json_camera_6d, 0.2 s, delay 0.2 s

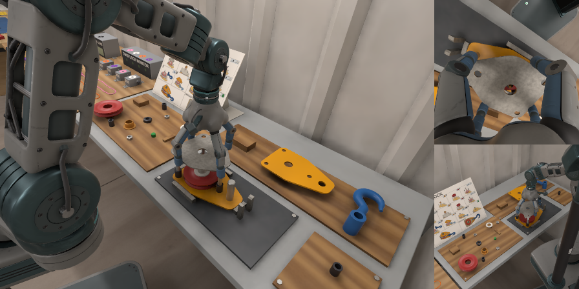R -33 21 681, -5 80 60, -49 -54 68, 153, tips 0 -87 159, 74 0 158, 0 86 158, -73 0 158. Base. Camera 540, 5 -80 -60
{"arm": {"position": [-0.033, 0.021, 0.681], "rotation": [-0.869, 0.263, -0.420, -0.493, -0.541, 0.681], "gripper": 0.153, "thumb": [0.000, -0.087, 0.159], "index": [0.074, 0.000, 0.158], "middle": [0.000, 0.086, 0.158], "ring": [-0.073, 0.000, 0.158]}, "base": [0.000, 0.000, 0.000]}

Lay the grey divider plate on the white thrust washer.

{"arm": {"position": [-0.035, 0.036, 0.692], "rotation": [-0.869, 0.266, -0.418, -0.493, -0.547, 0.676], "gripper": 0.139, "thumb": [-0.001, -0.072, 0.162], "index": [0.049, 0.001, 0.159], "middle": [-0.004, 0.060, 0.162], "ring": [-0.046, 0.001, 0.158]}, "base": [0.000, 0.000, 0.000]}
